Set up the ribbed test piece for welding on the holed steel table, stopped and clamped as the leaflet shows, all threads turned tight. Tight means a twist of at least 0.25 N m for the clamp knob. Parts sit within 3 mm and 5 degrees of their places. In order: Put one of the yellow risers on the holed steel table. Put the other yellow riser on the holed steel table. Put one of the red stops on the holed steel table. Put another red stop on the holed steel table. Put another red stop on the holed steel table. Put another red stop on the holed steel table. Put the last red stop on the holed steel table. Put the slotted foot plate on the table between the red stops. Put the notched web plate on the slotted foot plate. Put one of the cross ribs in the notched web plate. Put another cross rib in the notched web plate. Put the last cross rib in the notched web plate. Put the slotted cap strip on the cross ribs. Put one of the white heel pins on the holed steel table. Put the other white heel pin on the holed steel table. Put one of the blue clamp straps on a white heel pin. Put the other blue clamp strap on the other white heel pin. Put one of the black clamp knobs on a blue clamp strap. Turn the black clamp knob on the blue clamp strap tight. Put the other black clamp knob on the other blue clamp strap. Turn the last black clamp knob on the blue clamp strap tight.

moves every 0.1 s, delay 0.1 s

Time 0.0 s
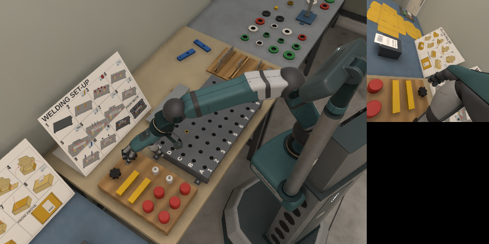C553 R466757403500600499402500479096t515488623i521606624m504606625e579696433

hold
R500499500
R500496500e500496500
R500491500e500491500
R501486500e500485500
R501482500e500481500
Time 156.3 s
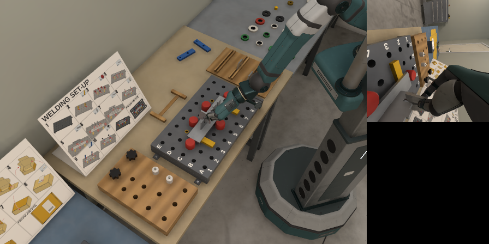C553 R523769458440573533445492417000t516538624i517553626m506545563e610653479

R501505500
R501506500
R500506500
R500506500
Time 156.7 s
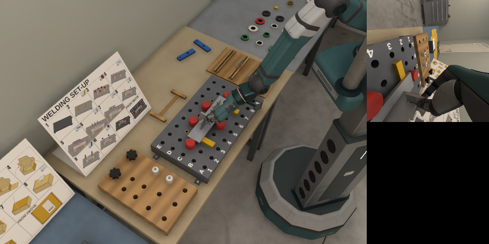C553 R524772458440573533445492417000t516538624i517553626m506545563e609656478

R500505501
R501505501
R501506500
R501506500500500501500
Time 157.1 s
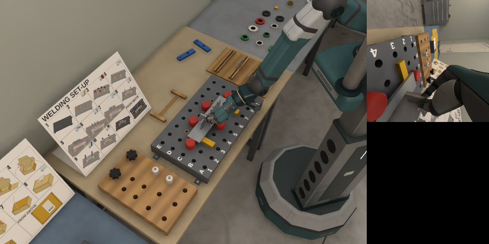C553 R524774458440573533445492417000t516538624i517554626m506545563e608657478

R500506500
R500505501
R501505501
R501505500
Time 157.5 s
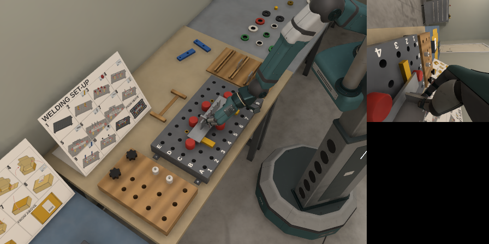C553 R524777458440573533445492417000t516538624i517554626m506545563e607659478

R500506500
R500505500
hold
hold
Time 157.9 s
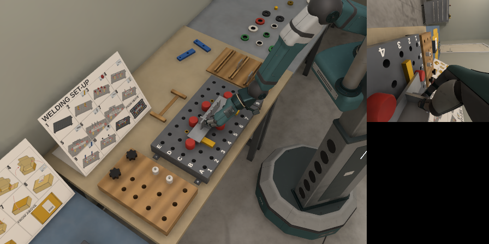C553 R523779458439573533445492417000t516538624i517554626m506545563e606661477

hold
Rt502507498i500493497
Rt500501500i500499500
Rt500498500i500502500
Rt500496500i500504500
Rt501493500i500509499m500500502
Rt500493500i499509499m500499505
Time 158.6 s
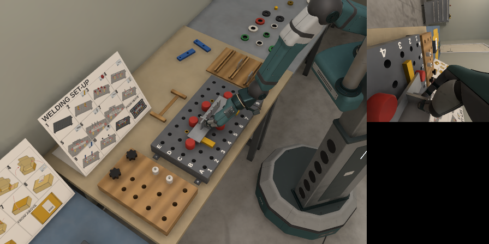C553 R524779458440573533445492417001t515535624i517556626m506545563e606661477

Rt500497500i499505500m500497506
Rm500499507
R500493500i499499500
R500478500m500501504
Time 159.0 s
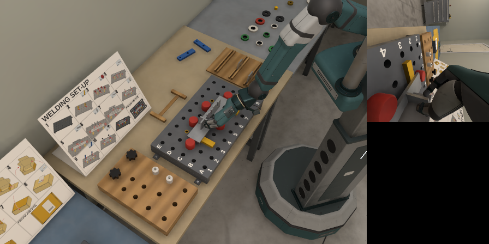C553 R524778458440573533445492417007t515531624i516563626m506543570e606660477

R495466501t500499500i499501500
R484464501500502497500m500500502
R473476502499503494500m500500502
R465495503499505492500
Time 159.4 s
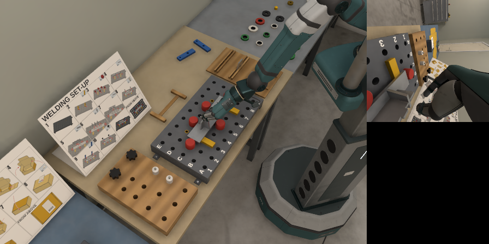C553 R518766458443575534443494418009t515530624i515564626m506543573e610653480

R467510503499505492500
R474513502499503494500
R485509500499502497500
R494504500
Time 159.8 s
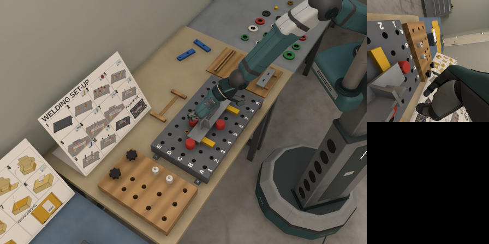C553 R507770459452580535439498421009t515530624i515564626m506543574e605661480

hold
R500500500500500500500
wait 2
R501500500 B499500499
B496500494
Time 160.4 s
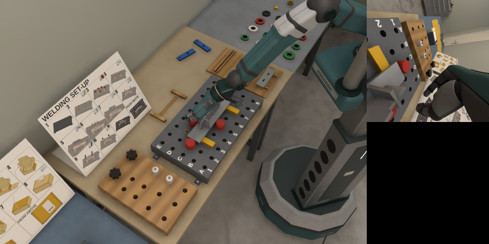C553 R507770459452580535438498421009t515530624i515564626m506543574e605661480

B491500487
B485500479
R500500500 B479500472
B474501465
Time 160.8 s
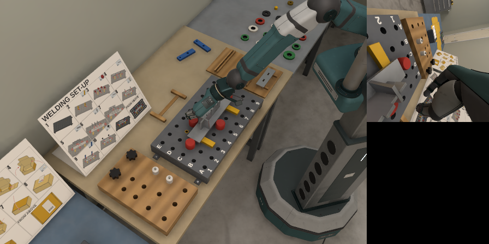C553 R507770462453580537436498423009t515530624i515564626m506543574e606661479

R500500501 B470501458
B465501452
B460502446
B456502439
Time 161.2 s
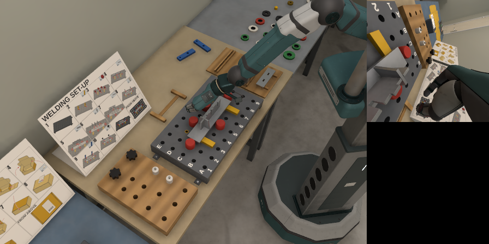C553 R508770471458580542427498432009t515530624i515564626m506543574e608661477

B453503434
R501500501 B449503429
B446504424
B443504421
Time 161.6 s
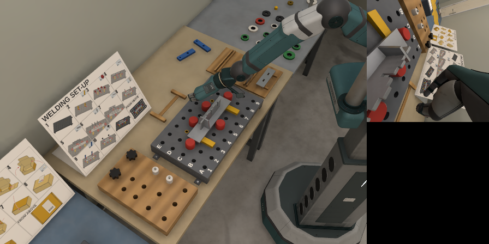C553 R512770485467580549415498447009t515530624i515564626m506543574e611661472

B441505417
B439505415
R500500501 B438505414
B437505414
